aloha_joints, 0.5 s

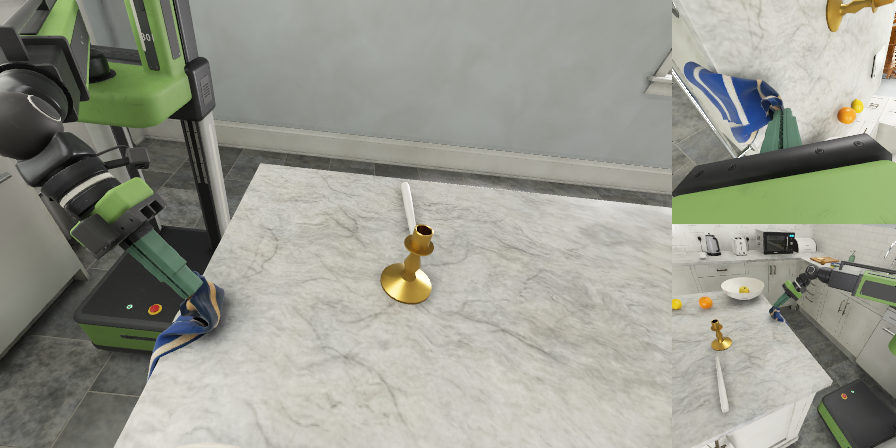R joints -33 96 32 -57 29, 616 510 998, 21 67 -72, 1 73 68, 2. Torso joints 681. Camera 880 700 1352, -77 0 -64, -6 99 9
[-0.584, 0.096, 0.552, -1.001, 0.508, 0.02, 0.681]

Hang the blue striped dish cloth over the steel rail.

[-0.579, 0.093, 0.572, -0.991, 0.493, 0.00, 0.626]
